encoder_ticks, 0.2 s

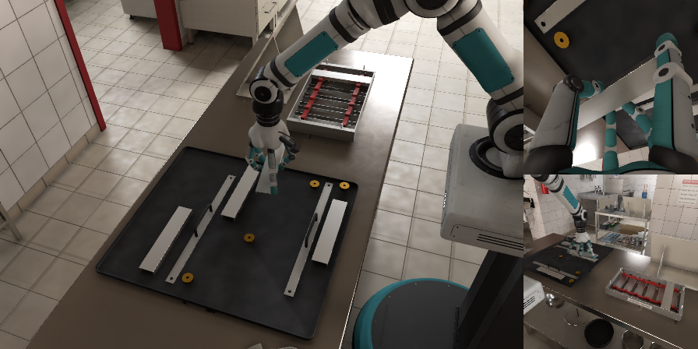R joints -5 34 101 0 46 -2, 605 50 93, 0 -1 -100, 99 12 0, 39, tips 0 -29 146, 95 -31 143, 15 22 146, -15 22 146, -96 -32 142. Torso joints 742. Base. Camera 278 907 933, 27 -67 -69, -94 -34 -4
1989,2433,3192,2045,2567,2028,39,0,-29,146,95,-31,143,15,22,146,-15,22,146,-96,-32,142,742,0,0,2048

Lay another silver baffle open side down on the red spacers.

2046,2418,3216,2038,2553,1885,24,0,-16,141,95,-31,143,13,12,142,-13,12,142,-96,-31,143,742,0,0,2048
